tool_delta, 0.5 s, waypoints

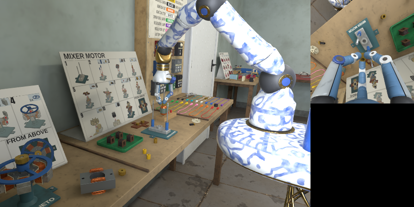R 38 251 1046, 0 100 1, -100 0 1, 10, tips 0 -11 146, 11 7 146, -13 7 146. Base. Camera 412, 1 25 97, 100 -3 0

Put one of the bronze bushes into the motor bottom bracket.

R509506586500501500490t500508496i490495495m511494495 B500500500
